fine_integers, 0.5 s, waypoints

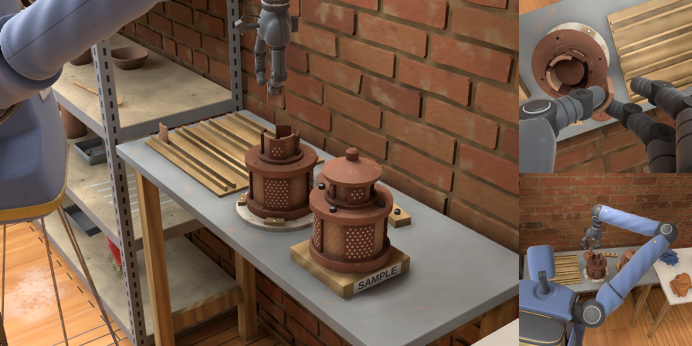R 645 -98 283, -3 12 -99, -2 99 12, 13, tips 0 -12 175, 15 38 178, -15 9 176. Base. Camera 331 -1576 826, 16 88 -45, 98 -20 -3
64502,-9818,28290,394,-31085,-1899,1328,0,-1209,17534,1517,3835,17787,-1517,902,17582,0,0,0

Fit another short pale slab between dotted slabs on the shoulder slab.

66428,-14469,25959,-6118,-30641,-2117,992,0,-1013,17444,1517,3784,17783,-1517,664,17494,-4,-8,-1
